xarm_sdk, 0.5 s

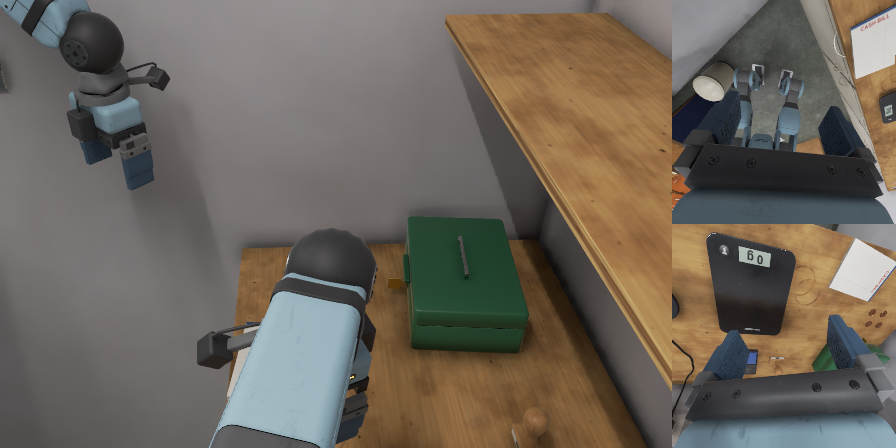R 439 -486 212, 6 16 -99, 38 91 17, 94. L 510 -38 271, 0 0 -100, 0 -100 0, 94. Camera 126 -787 719, 61 54 -57, 66 -75 1
right.set_servo_cartesian([439.2, -486.4, 212.4, 170.2, -0.5, 157.7])
right.set_gripper_position(850)
left.set_servo_cartesian([509.7, -38.4, 271.4, 180.0, -0.1, 0.0])
left.set_gripper_position(850)

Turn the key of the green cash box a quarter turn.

right.set_servo_cartesian([471.9, -450.1, 174.2, 167.8, -1.8, 152.7])
left.set_servo_cartesian([509.8, -38.8, 270.7, 180.0, 0.0, 0.0])
